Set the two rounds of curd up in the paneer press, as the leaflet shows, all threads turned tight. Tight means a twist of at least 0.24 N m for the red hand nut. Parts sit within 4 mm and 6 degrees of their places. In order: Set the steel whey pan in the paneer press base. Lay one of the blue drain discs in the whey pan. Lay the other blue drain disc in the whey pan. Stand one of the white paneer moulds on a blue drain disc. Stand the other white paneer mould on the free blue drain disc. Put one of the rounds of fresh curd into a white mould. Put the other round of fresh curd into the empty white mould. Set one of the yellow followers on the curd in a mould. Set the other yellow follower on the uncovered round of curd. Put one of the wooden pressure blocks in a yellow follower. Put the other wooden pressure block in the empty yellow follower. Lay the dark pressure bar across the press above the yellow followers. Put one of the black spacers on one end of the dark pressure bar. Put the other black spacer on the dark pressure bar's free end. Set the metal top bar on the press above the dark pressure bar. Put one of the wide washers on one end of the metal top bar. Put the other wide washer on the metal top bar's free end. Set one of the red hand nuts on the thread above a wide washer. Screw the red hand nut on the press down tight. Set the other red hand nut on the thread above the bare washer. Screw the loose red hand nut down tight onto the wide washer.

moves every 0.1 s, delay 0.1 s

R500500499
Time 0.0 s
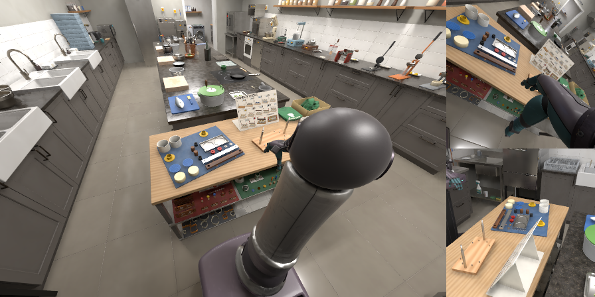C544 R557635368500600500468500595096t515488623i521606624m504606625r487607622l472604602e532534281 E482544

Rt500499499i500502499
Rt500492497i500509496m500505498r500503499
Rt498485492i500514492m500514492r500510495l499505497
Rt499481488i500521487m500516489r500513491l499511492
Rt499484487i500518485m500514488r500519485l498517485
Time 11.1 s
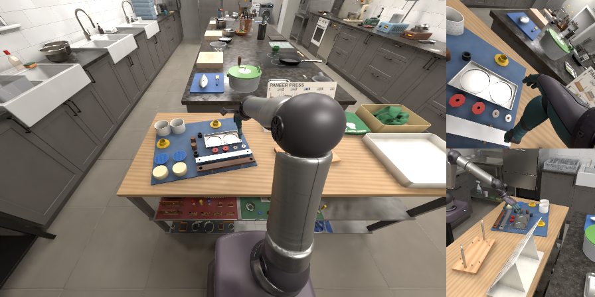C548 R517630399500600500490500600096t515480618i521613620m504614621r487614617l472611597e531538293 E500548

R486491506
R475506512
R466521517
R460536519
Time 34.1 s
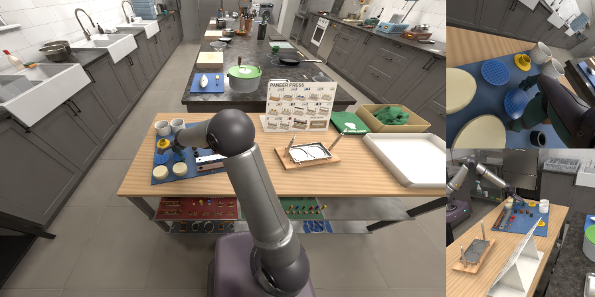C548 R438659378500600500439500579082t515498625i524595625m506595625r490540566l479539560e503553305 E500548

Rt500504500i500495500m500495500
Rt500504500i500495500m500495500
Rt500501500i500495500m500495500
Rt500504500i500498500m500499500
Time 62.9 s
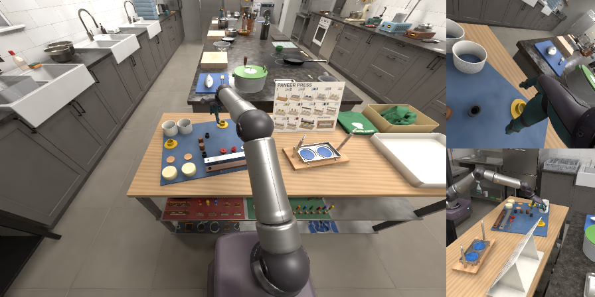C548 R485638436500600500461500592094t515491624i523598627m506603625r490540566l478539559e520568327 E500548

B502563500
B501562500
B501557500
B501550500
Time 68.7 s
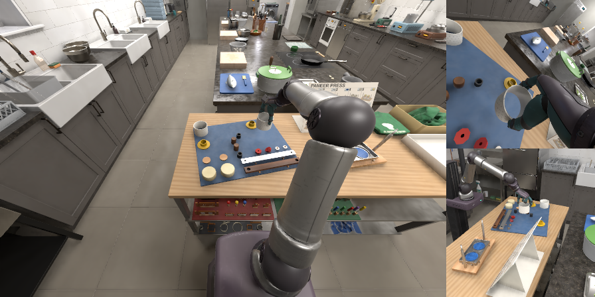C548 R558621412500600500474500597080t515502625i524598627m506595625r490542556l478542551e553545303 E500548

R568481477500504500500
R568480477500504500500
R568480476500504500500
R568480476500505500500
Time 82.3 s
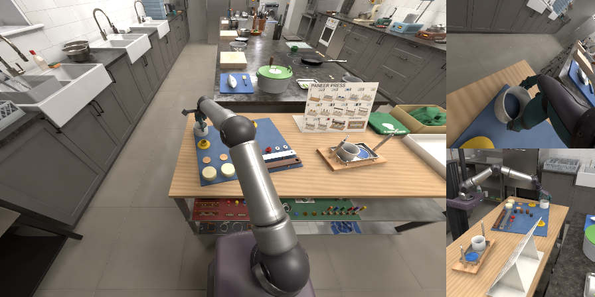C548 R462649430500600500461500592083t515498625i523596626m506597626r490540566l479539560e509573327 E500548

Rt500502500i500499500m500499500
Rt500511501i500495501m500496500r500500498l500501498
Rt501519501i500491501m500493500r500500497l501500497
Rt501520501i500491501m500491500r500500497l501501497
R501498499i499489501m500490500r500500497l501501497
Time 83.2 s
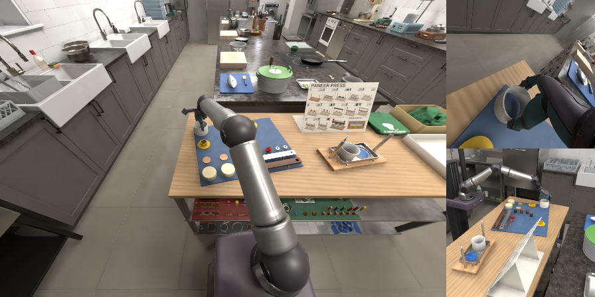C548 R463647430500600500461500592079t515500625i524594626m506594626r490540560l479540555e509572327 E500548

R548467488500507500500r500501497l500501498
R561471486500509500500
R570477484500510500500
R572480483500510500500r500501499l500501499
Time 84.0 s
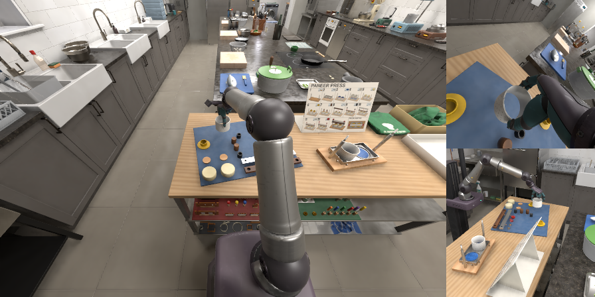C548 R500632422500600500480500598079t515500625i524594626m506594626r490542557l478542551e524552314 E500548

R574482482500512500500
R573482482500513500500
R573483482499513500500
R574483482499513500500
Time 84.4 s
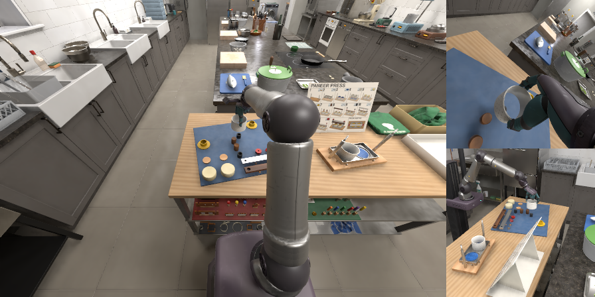C548 R523627417500600501493499600079t515500625i524594626m506594626r489543556l478542551e531546306 E500548

R574483482499513500500
R573482482500513500500
R573482482500513500500
R573483482500514500500
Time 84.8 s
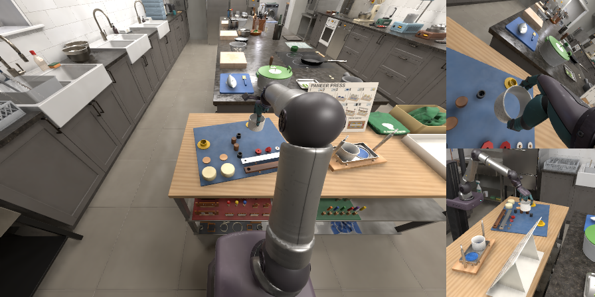C548 R543622412500600500506500600079t515500625i524594626m506594626r489543556l478542551e537542301 E500548

R573483483500514500500
R573483482500514499500
R573483482500514499500
R573482482500514499500
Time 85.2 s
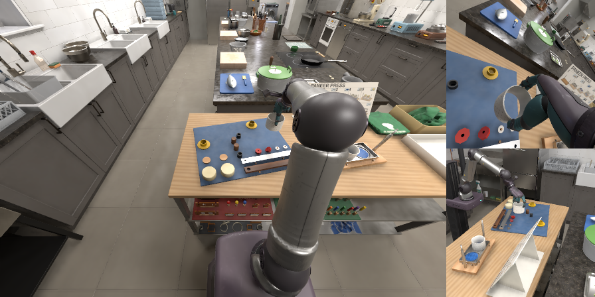C548 R569617406500600500523500597079t515500625i524594626m506594626r489543556l478542551e542540297 E500548

R573482482500514500500
R573483482500514500500
R573483482500514500500
R573483482500514500500
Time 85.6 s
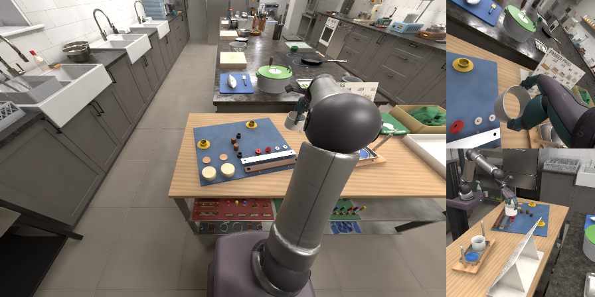C548 R593611401500600500537500593079t515500625i524594626m506594626r489543556l478542551e546540297 E500548

R573483482500513500500
R573483482500513500500t500519500m501491499
R573483482500513499500
R572483482500513499500
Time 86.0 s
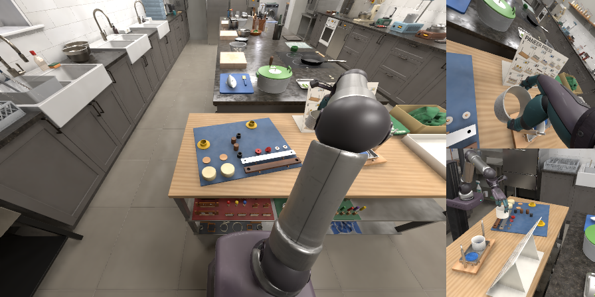C548 R613607397500600500549500587079t515500625i524594626m506594626r489543556l478542551e553543299 E500548

R572483482500513500500
R572484482500512500500
R573486482500512500500
R573489482500512499500
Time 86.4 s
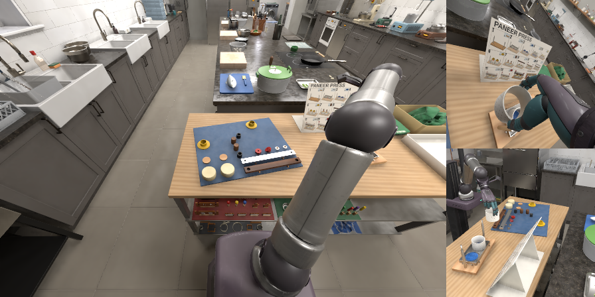C548 R639601391500600500562500578079t515500624i524594626m506594625r489543556l478542551e562548303 E500548

R573496482500513499500
R570504482501513500500
R559520485501513500500
R545536488501512500500
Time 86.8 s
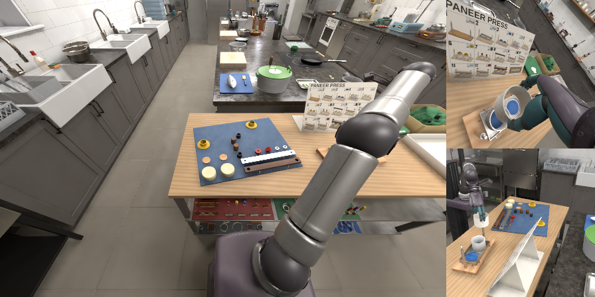C548 R662600386500600500572500569079t515500624i524594626m506594625r489543556l478542551e575557307 E500548

R527549492
R513555496500505499500
R504547497
R500535499
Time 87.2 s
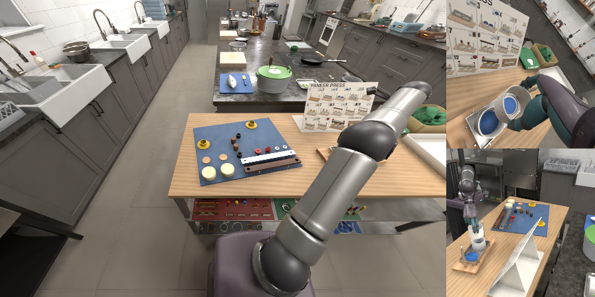C548 R671616384500600500578500562079t515500624i524594626m506594625r489543556l478542551e582564309 E500548

R499519499
R499509499
hold
Rt502519501i499490501m500491500
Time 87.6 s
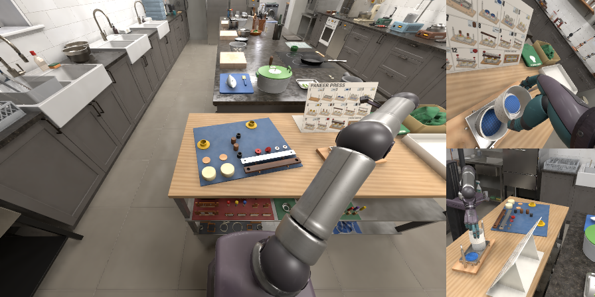C548 R671622384500600500579500562079t515500624i524594626m506594625r489543556l478542551e581565310 E500548

hold
hold
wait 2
R497498498
hold
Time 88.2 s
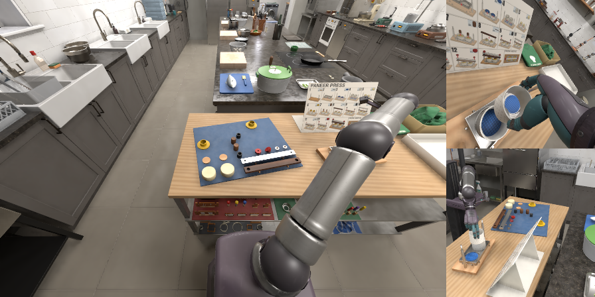C548 R671623384500600500579500562079t516500625i524594626m506594625r489543556l478542551e581565310 E500548

R497498499
hold
hold
hold
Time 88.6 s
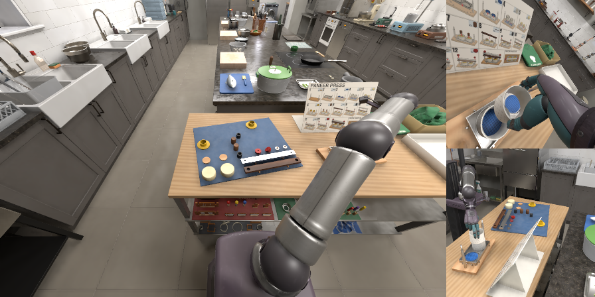C548 R671623384500600500579500562079t516500625i524594626m506594625r489543556l478542551e581564310 E500548

hold
B500491500
B500477500
B500463500
R504502498500500501500 B500459499
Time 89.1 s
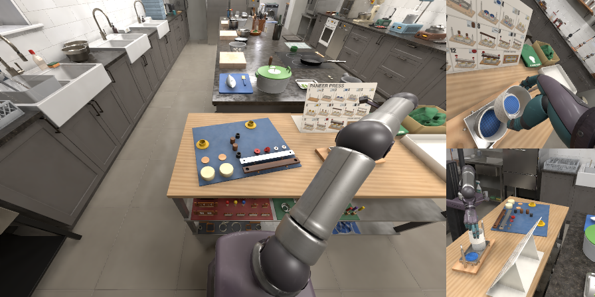C548 R671622384501600500579499562079t516500625i524594626m506594625r489543556l478542551e584564310 E500548

B500465499
R498498499 B500481499
hold
hold
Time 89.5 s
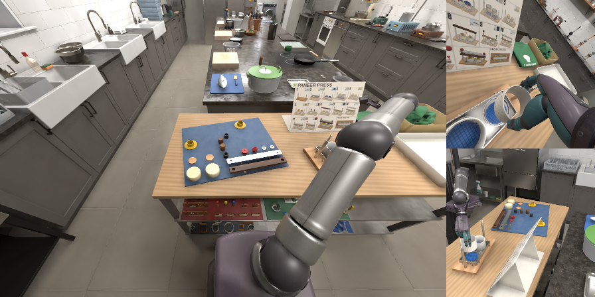C548 R670624384499600500579501562079t516500625i524594626m506594625r489543556l478542551e579564310 E500548

hold
Rt500519500i499490500
hold
hold
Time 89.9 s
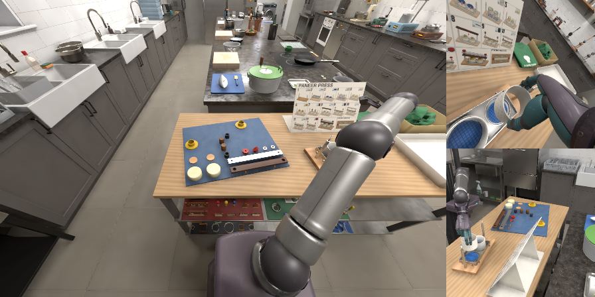C548 R671622384500600500579500562079t516500625i524594626m506594625r489543556l478542551e581564310 E500548

hold
R498505499
R498513498
R497527498
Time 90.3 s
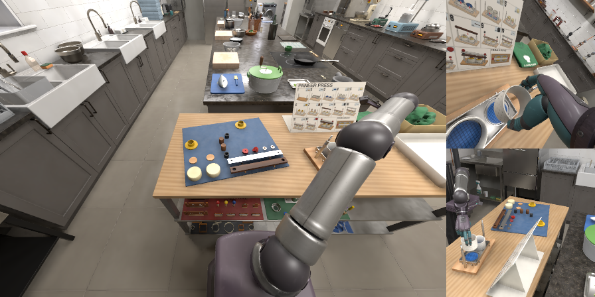C548 R671623384500600500579500562079t515500625i524594625m506594625r489543556l478542551e581564310 E500548

R497536498
R497536498
R497529498
R497517498
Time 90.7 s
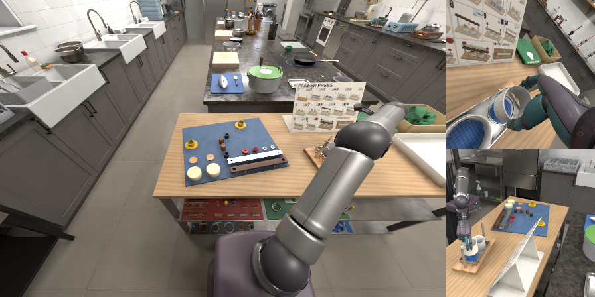C548 R670633383500600500579500562079t515500625i524594625m506594625r489543556l478542551e581565311 E500548

R498508499
hold
hold
R499499499
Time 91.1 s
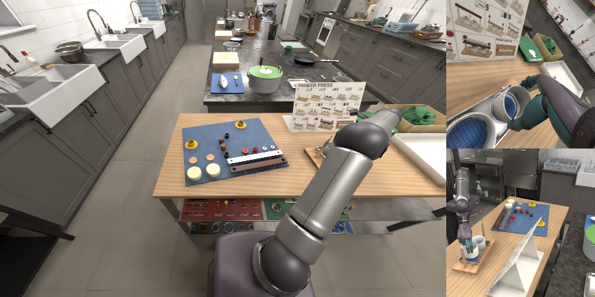C548 R670637383500600500579500562079t515500625i524594625m506594625r489543556l478542551e581566312 E500548

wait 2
R499500499
R499502499500500499500
R499504499499500499500
R498505499
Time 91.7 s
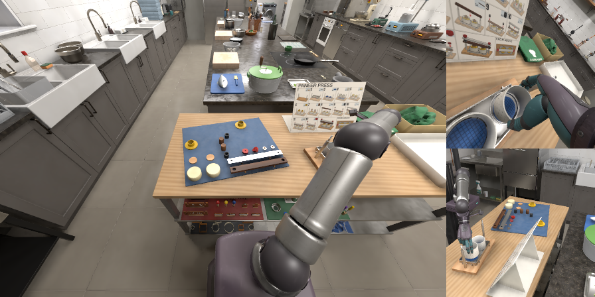C548 R670638383500600500579500562079t515500625i524594625m506594625r489543556l478542551e581566312 E500548

R498506499499500499500
R498506499499500499500
R499506499
R499506499499500499500
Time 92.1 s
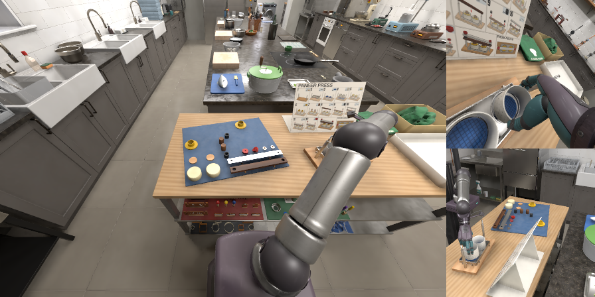C548 R670640383501600499579500562079t515500625i524594625m506594625r489543556l478542551e581567313 E500548

R499506499
R499506499
R499506498
R499506498
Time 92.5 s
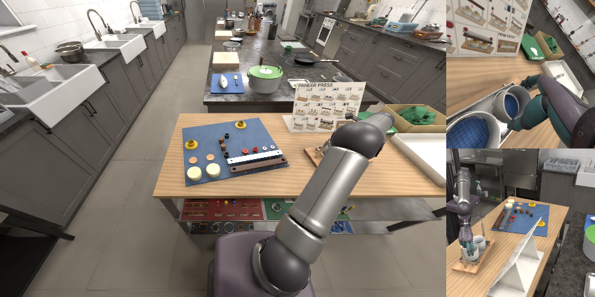C548 R670643383502600498579500562079t515500625i524594625m506594625r489543556l478542551e581567313 E500548

R499506499
R499506499
R499498499
hold
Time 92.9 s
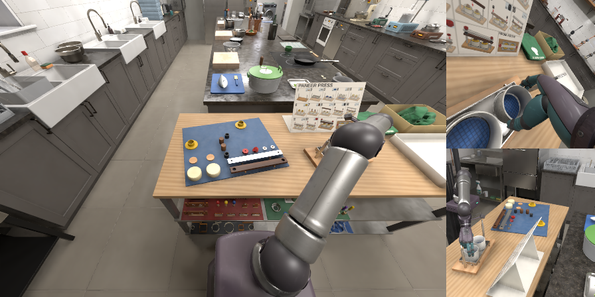C548 R670644384502600498579500562079t516500625i524594625m506595625r489543556l478542551e581568314 E500548

hold
hold
hold
hold
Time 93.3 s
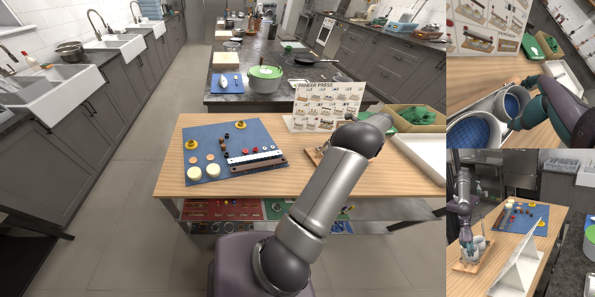C548 R670643383502600498579500562079t516500625i524594625m506595625r489543556l478542551e581568314 E500548

R499497498
R499495498
R499493498
R499492499
hold
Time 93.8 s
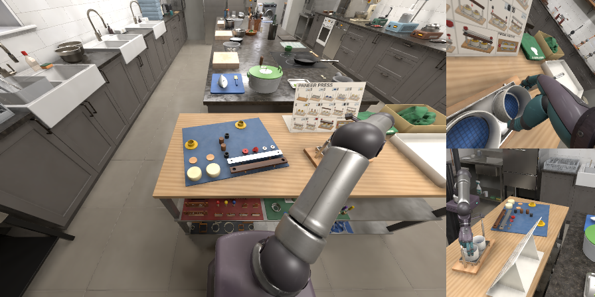C548 R670643383502600498579500562079t515500625i524594625m506595625r489543556l478542551e581567313 E500548

hold
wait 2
R499499499
R500501499
R500503499
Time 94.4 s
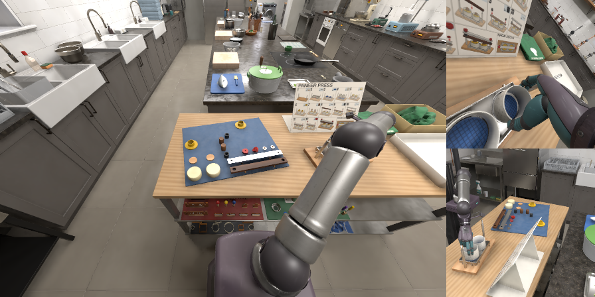C548 R670641383502600498579500562079t515500625i524594625m506595625r489543556l478542551e580567313 E500548

R500505499
R499505499
R499505499
R499505499
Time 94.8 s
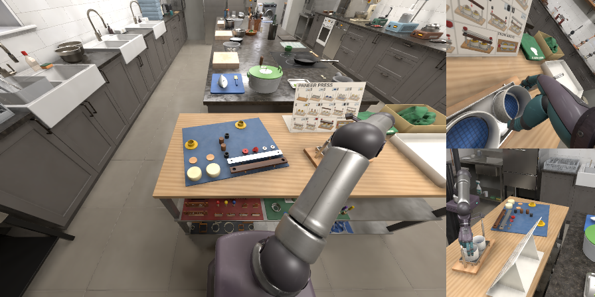C548 R670643383502600498579500562079t515500625i524594625m506595625r489543556l478542551e581567313 E500548

R499505499
R499504499
hold
hold
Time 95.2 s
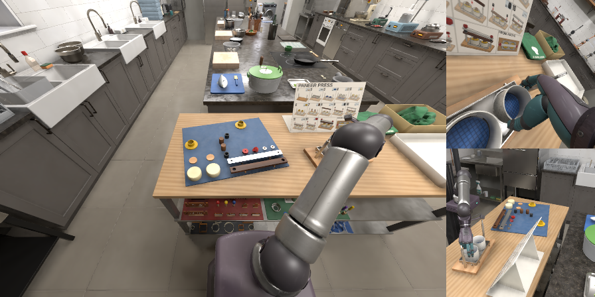C548 R670645383502600498579500562079t515500625i524594625m506595625r489543556l478542551e581568313 E500548

R499501499500501500500t500514501i499492501m500493500
Rt500505500i500497500m500497500
Rt500499500i500501500m500501500
Rt500497500i500503500m500503500
Rt500495500i500505500m500505500
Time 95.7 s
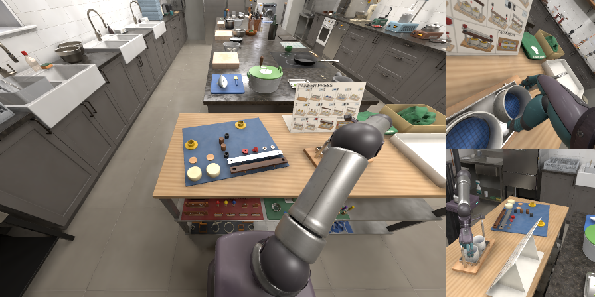C548 R670645383502600498579500561081t515499624i524595625m506596625r489543556l478542551e581568314 E500548

R499499499t500492500i500507500m500508500r500500503l501498504
Rm500505500r500499504l500499503
Rt500497500i500501500r501498507l501498506
Rr500499504l500499503
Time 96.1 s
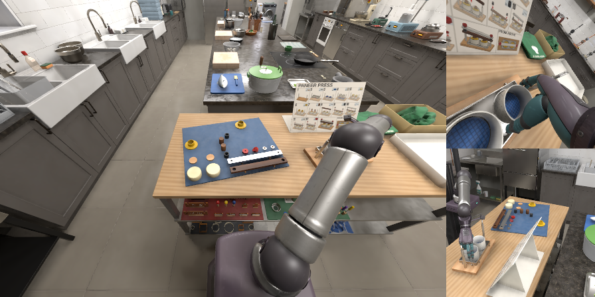C548 R670645383502600498579500561096t515491624i524604625m506603625r490542559l478540553e581568314 E500548

R499498499r500501503l500500503
R499495499r500500502l500500502
R499491499r500499503
R499485499l501500501
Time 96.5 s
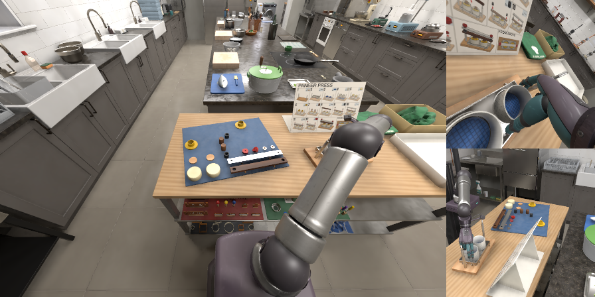C548 R670645383502600498579500561096t515491624i524602625m506603625r490541563l478540557e581568314 E500548

R499481499l501500501
R499481499
R499483499
hold
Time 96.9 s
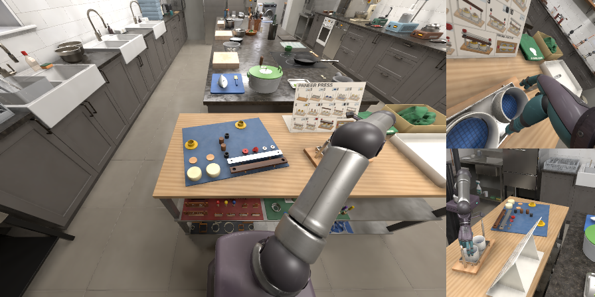C548 R670640383502600498579500561096t515491624i524602625m506603625r490540566l479539559e580567313 E500548

hold
R499497499
hold
hold
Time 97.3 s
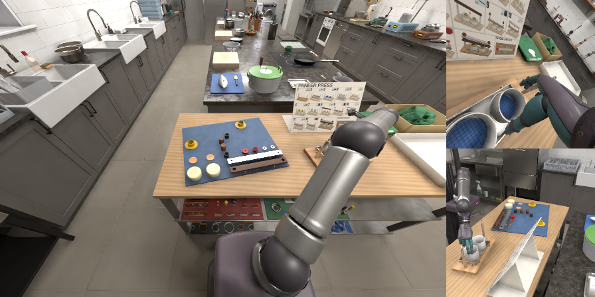C548 R670638383502600498579500561096t515491624i524602625m506603625r490540566l479539559e580566313 E500548

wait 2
Ri498501500m500493500
Rt500499500i496502500m498474494
Rt500498499i493502499m499451475
Rt500497499i493501499m500452455
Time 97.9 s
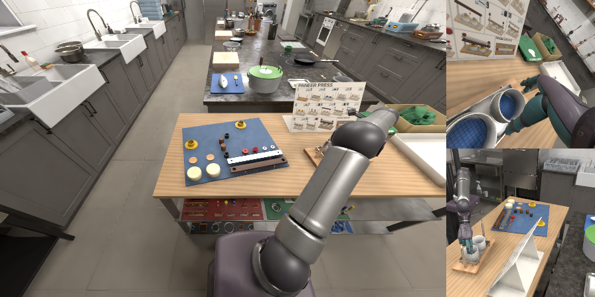C548 R670638383502600498579500561093t515490624i522604625m506592624r490540566l479539559e580566313 E500548

Rm500472462
hold
hold
Rm501499495
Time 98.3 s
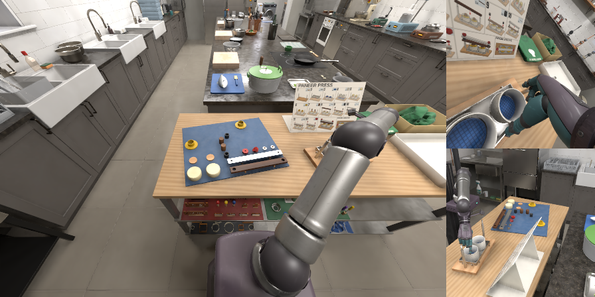C548 R670638383502600498579500561071t515488623i515603625m506544579r490540566l479539559e580566313 E500548

R499498499
R499493499
R499486499m500500499
R499471499
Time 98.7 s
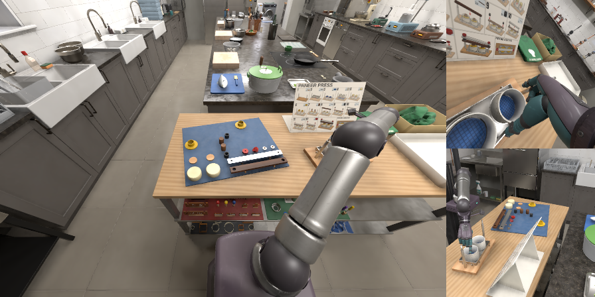C548 R670637383502600498579500561071t515488623i515603625m507543575r490540566l479539559e580566313 E500548

R498457498500499500500t500509502i500496501
R491445497500498500500i500495501
R480441495500496500500t500508501i500496500
R462450493500493500500t500504500i500500499
